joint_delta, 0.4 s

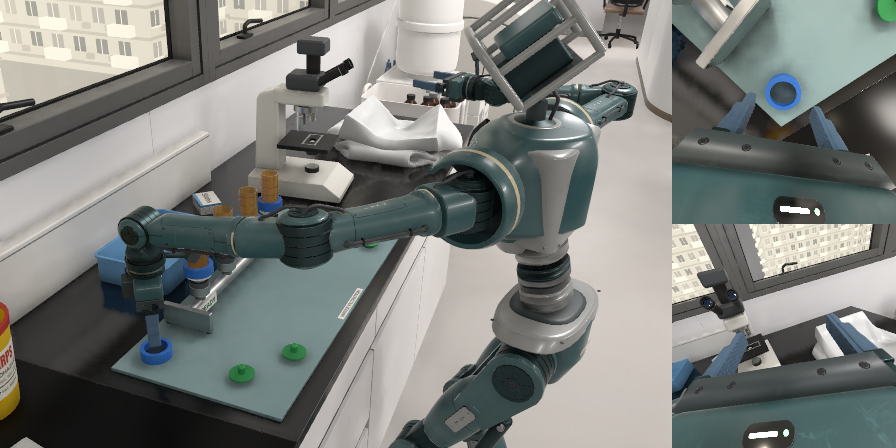R joints 71 103 -70 127 2 -24 -88, 492 -427 1195, 100 1 -1, 1 -100 1, 110. L joints 88 66 -98 52 -84 82 -142, 480 596 928, 1 -1 -100, -79 61 -1, 76. Torso joints 404. Base. Camera -373 1225 1662, 51 -73 -45, -81 -59 3

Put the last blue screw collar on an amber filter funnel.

L489497500496503489504500
